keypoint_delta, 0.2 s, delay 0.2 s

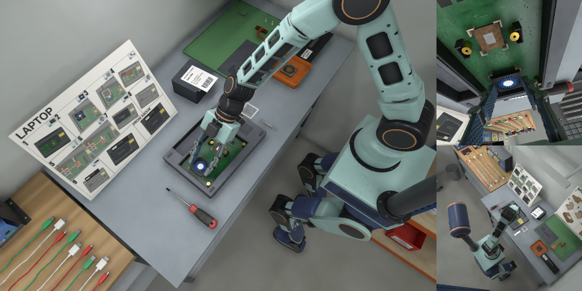R -52 841 356, -40 79 -47, 76 0 -65, 53. Base. Camera 884, 0 89 45, 100 0 0

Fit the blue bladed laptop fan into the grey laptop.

R500509500503500498496500504 B500500500
